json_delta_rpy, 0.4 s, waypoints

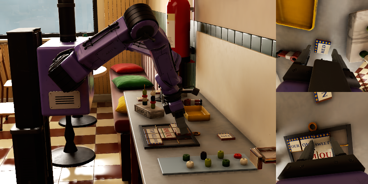R 474 -61 802, 28 8 -96, 3 -100 -8, 54. L 489 349 798, 0 0 -100, -100 -5 0, 72. Base. Camera 230 -1532 1296, 5 97 -23, 100 -6 -2

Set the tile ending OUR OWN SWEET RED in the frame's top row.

{"right": {"position": {"x": 0.0, "y": 0.0, "z": -10.0}, "grip": 0.52}, "left": {"position": {"x": -0.1, "y": -2.0, "z": -20.0}, "rotation": {"roll": 0.2, "pitch": 0.2, "yaw": -0.5}}, "base": {"forward": -0.3, "left": 0.0, "turn_left": 0.0}}
